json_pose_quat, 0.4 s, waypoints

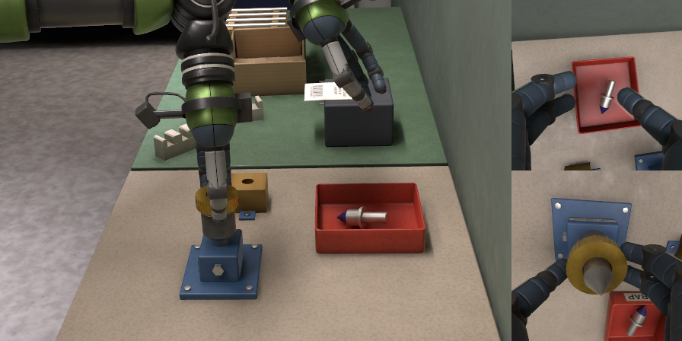R 556 84 112, -5 7 -100, -50 86 9, 42, tips 0 -31 145, 12 28 146, -12 27 145. L 678 282 184, 51 5 -86, 18 -98 5, 37, tips 0 28 145, 12 -26 147, -12 -27 147. Camera 998 -705 598, -39 80 -45, 91 42 -5
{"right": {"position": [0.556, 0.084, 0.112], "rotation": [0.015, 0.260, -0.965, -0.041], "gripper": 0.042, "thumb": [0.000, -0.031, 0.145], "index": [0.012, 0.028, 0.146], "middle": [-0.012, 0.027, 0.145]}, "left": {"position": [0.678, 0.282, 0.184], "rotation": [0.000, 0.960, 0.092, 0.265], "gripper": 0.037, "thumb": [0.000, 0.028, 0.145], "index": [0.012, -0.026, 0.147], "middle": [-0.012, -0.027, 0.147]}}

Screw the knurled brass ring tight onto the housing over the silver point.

{"right": {"position": [0.555, 0.084, 0.112], "rotation": [0.001, -0.210, -0.977, -0.042], "gripper": 0.027, "thumb": [0.000, -0.002, 0.135], "index": [0.012, 0.004, 0.138], "middle": [-0.012, 0.005, 0.138]}, "left": {"thumb": [0.000, 0.027, 0.146], "index": [0.012, -0.027, 0.147]}}
